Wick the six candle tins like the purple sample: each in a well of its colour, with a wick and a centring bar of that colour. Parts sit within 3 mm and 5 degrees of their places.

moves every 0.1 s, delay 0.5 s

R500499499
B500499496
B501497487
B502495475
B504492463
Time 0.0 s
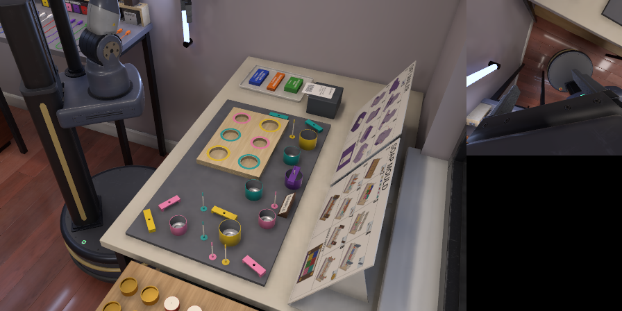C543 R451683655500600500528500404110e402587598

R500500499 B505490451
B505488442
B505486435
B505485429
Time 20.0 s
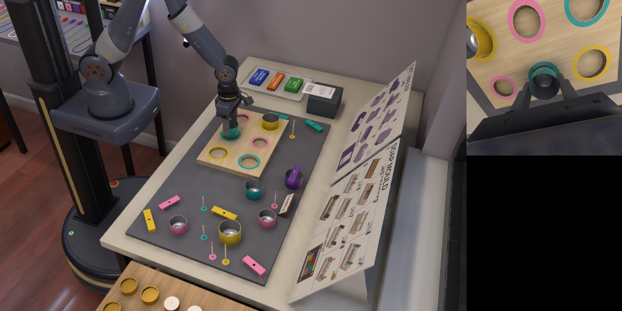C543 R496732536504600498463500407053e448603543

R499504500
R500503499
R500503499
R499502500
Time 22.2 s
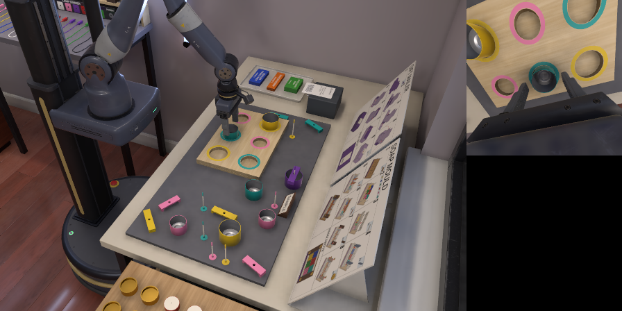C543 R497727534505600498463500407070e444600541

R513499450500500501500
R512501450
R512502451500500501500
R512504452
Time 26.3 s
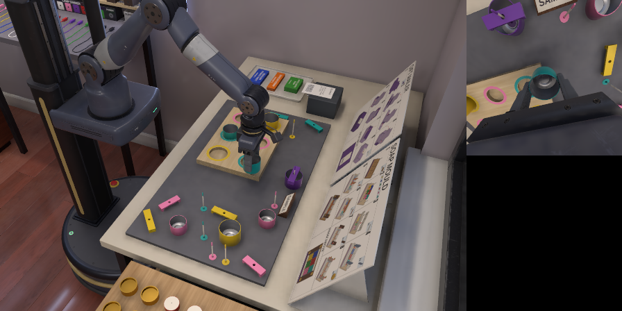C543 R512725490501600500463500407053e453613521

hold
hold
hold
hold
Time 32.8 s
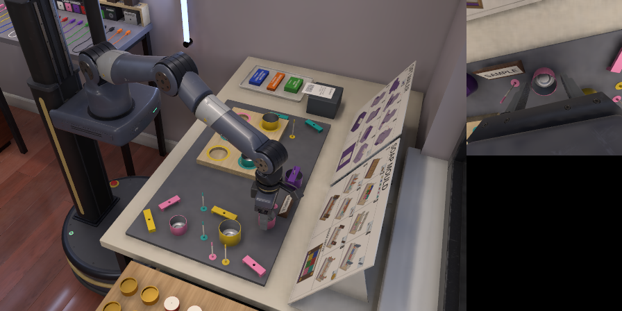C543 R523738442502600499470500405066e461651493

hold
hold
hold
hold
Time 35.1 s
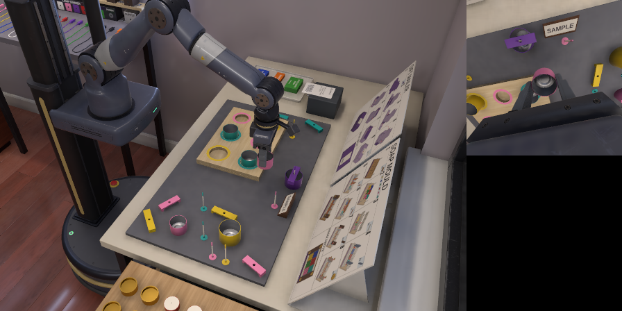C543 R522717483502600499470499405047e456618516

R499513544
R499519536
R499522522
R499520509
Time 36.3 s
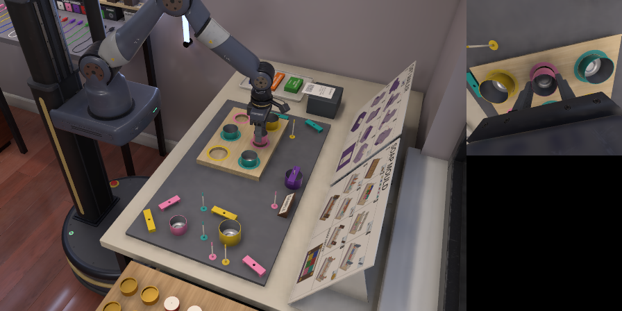C543 R521731525501600499470500405047e460614537

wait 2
R499500500
R499502500
R499503500
R499504500
R498504500
R498504500
R499504500
R499504500
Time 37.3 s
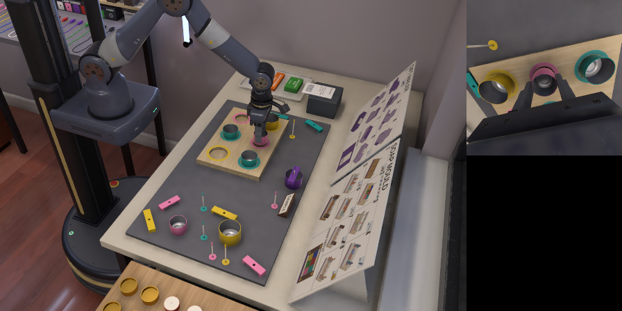C543 R521732525501600499470500405047e460615537

R499504500
R499503499
R499503499
hold
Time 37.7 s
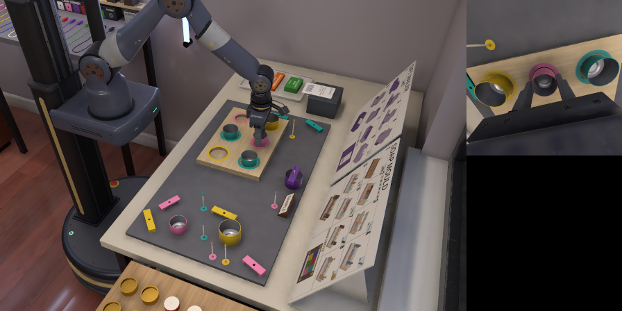C543 R521734525501600499470500405047e461616537

R499500500
hold
hold
R499499500500500500513
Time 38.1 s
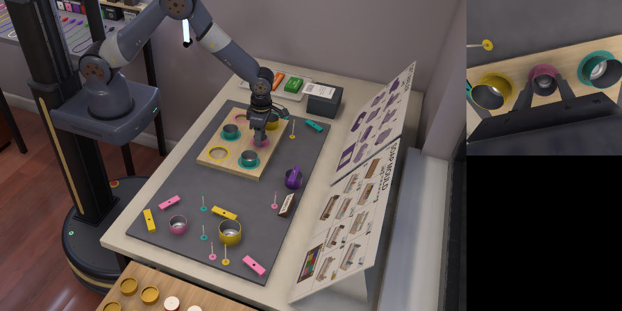C543 R521736525501600499470500405047e462617537

hold
hold
hold
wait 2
R499488500
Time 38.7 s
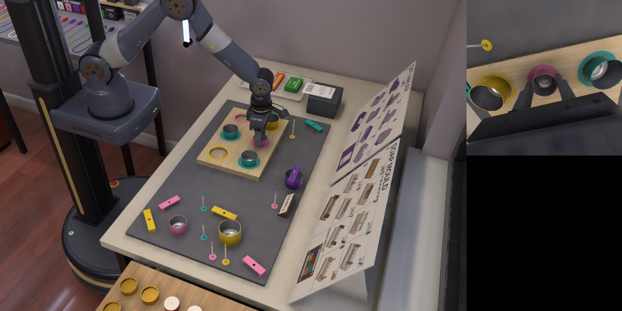C543 R521736525501600499470500405051e462617537

R498477498500500500516
R496474488
R493477476
R489483463
R487487454
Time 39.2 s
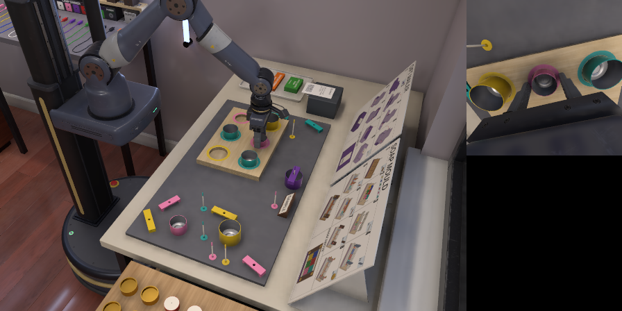C543 R521736525501600499470500405060e462617537

R486490450
R485492449
R485495449500500500500
R485497448
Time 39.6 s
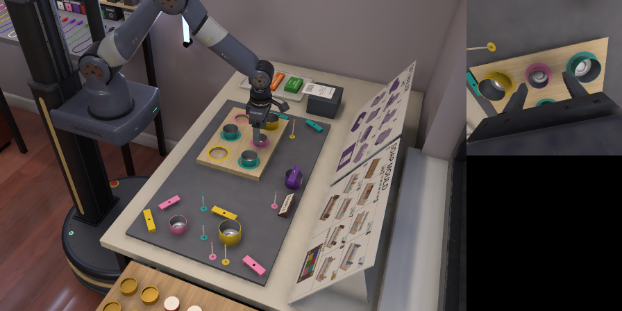C543 R520726518501600499470500405076e456611533

R485497448
R485498448
R485499449
R486499449500500501500
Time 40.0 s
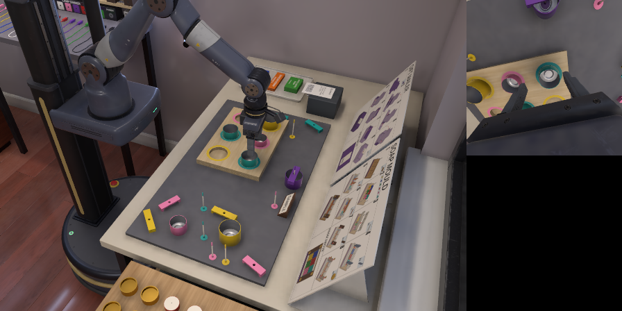C543 R514722496501600500470500405076e452611522

R486500449
R485501448
R485502448
R486504450
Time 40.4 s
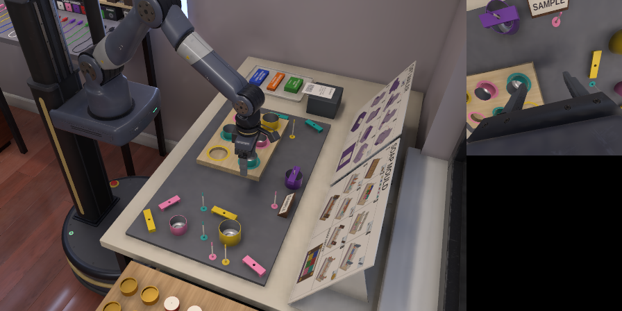C543 R508721473501600500470500405076e449615510

R486508453
R487511457
R491513470
R495514483
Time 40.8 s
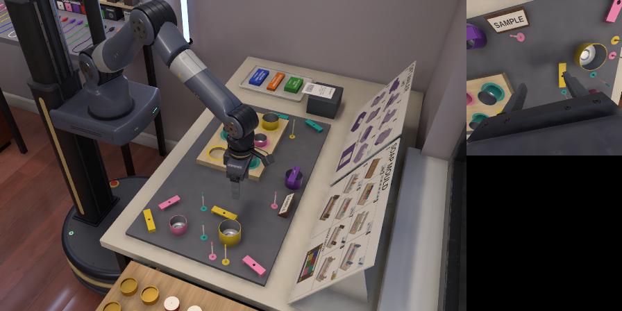C543 R502722451500600501470501405076e447622498

R498508493
hold
hold
hold
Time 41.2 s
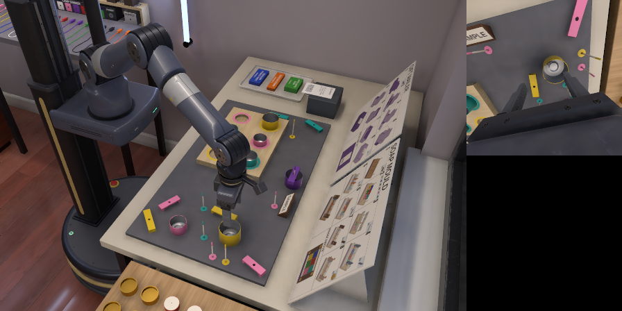C543 R497726431500600501470501405076e446633488

hold
hold
R499500502
hold
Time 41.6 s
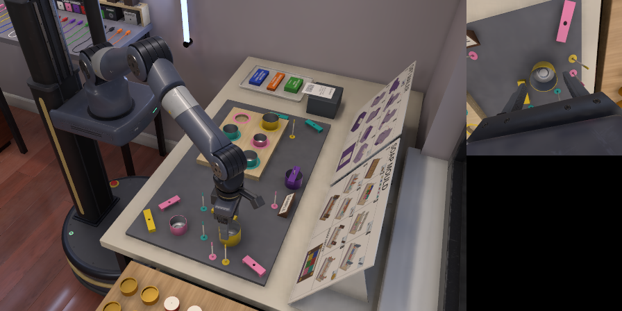C543 R496729428500600500470500405076e446636487

R500499501
hold
hold
hold
R499508501
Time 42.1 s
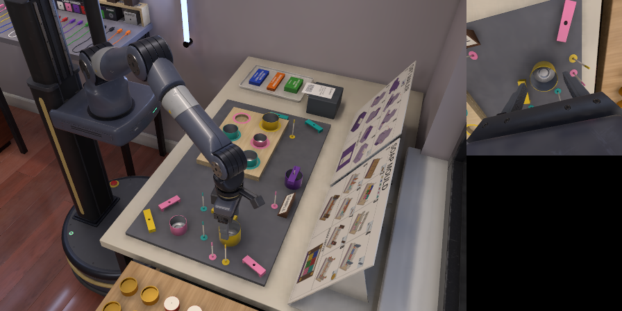C543 R496729428500600500470500405076e446635487

R499516501
R499519501
R500516501
R500512501
R499507501
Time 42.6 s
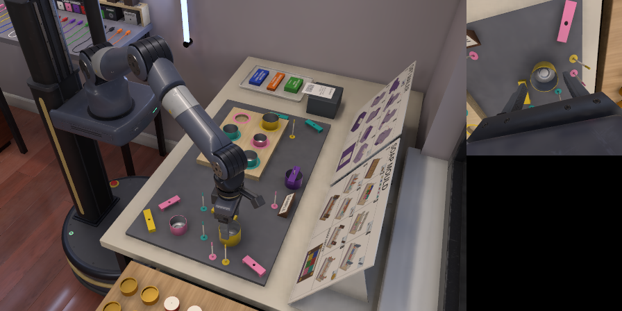C543 R496730428500600500470500405076e447636487

hold
R499500500
hold
R499499501500500500479
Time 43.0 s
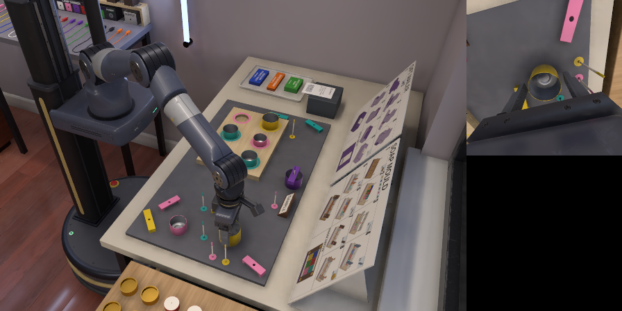C543 R497738428500600500470500405076e448640485

R499499501
hold
hold
hold
hold
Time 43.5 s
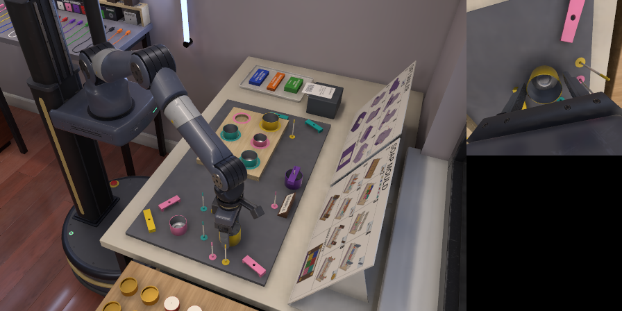C543 R496739428500600500470500405076e448640485

hold
hold
R499489502
R499478507
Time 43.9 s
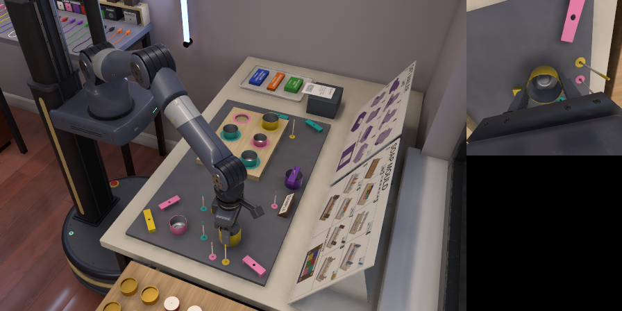C543 R496739428500600500470500405059e448640485

R498474520
R496478534
R494483545
R493487552
R493490556
R493493555
R493495556
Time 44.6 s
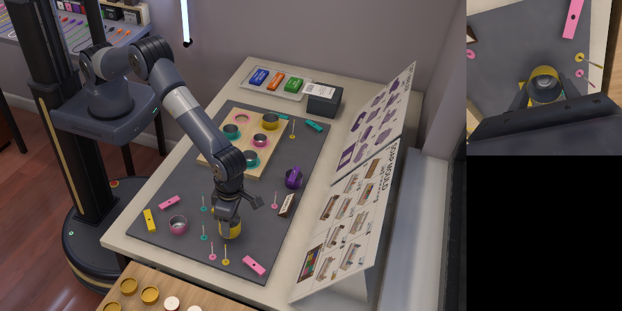C543 R496731434501600500470500405059e446629491

R493496555
R493497556
R493498556
R493499556
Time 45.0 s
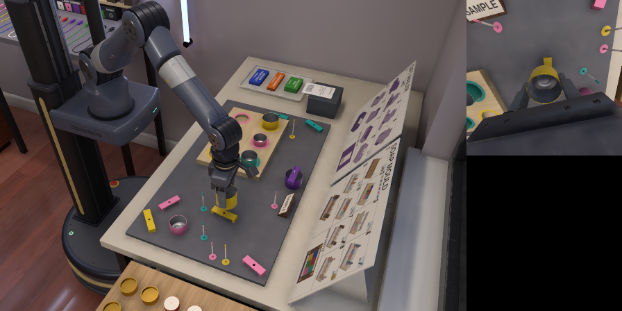C543 R493726453501600500470500405059e444617501

R493501555
R493506553
R494510547
R495514533
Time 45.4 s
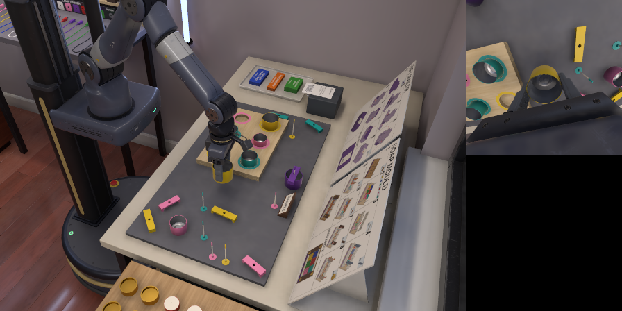C543 R490725481500600500470500405059e441605517

R497515519
R498510508
hold
hold
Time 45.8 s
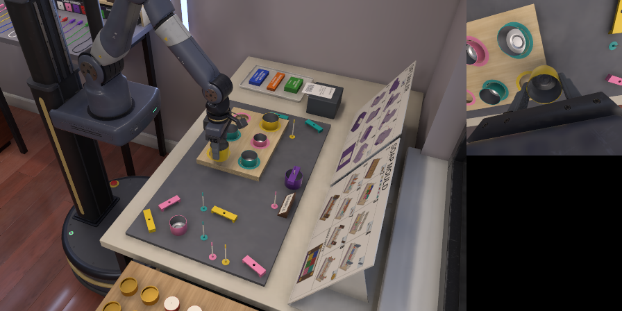C543 R487726501500600500470500405059e440601525

hold
hold
R500499499
hold
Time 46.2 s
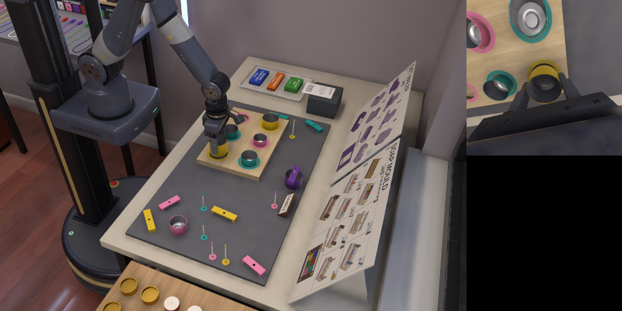C543 R486731512500600500470500405059e443602529

hold
R499500499
hold
hold
hold
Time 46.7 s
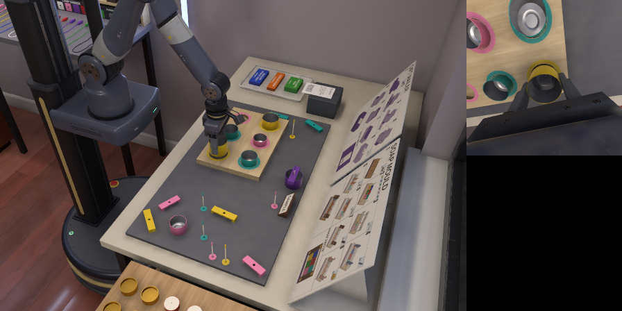C543 R486731511500600500470500405059e443602529

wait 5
R499500501
R499502502
R499504501
R499504500
R499504500
R499505500
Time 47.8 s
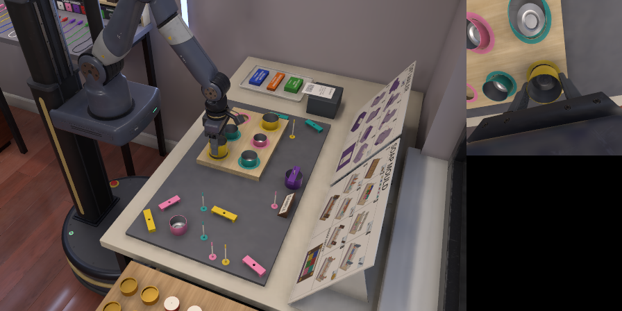C543 R486731511500600500470500405059e443602529

R500505500
R500504500
R499504500
R499504500
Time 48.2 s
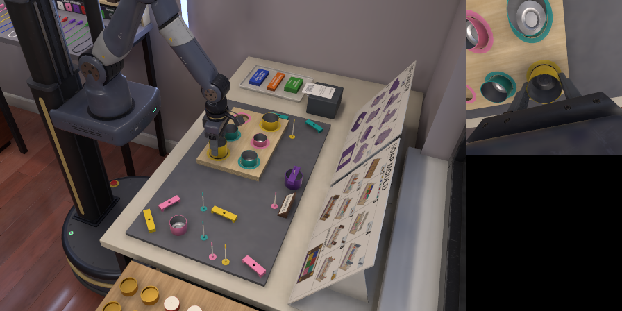C543 R486733511500600500470500405059e444602528

R499503500
hold
R499500500
hold
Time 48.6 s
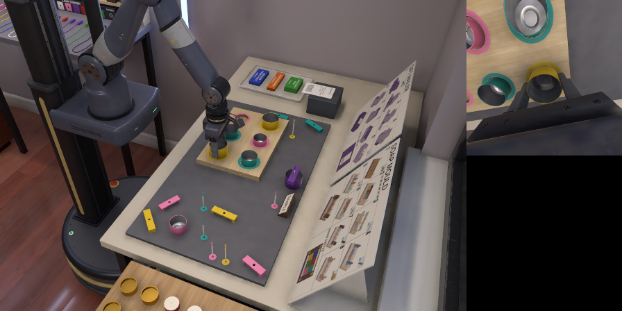C543 R486735512500600500470500405059e446604528

hold
R500500500500500500513
hold
hold
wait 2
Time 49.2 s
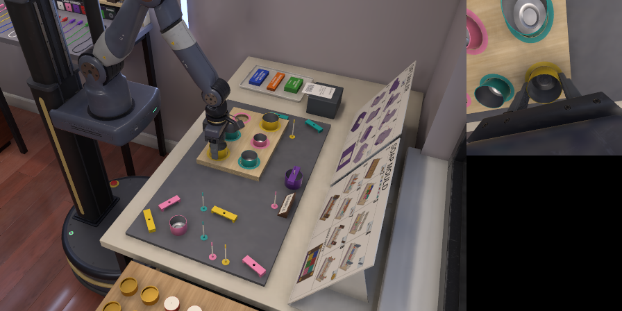C543 R486737512500600500470500405059e447605528

hold
R499486499
R499474499
R497470495
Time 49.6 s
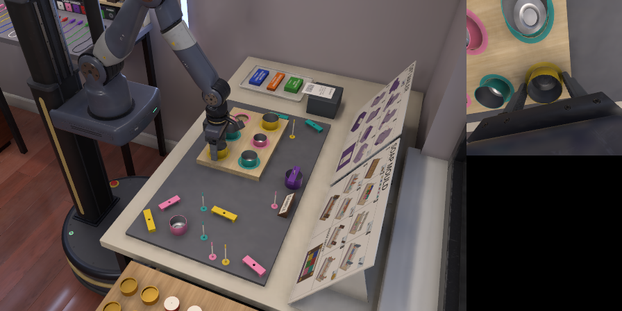C543 R486737512500600500470500405072e447605528

R494473488500500500492
R490480475
R486486462
R484491454
R482495452
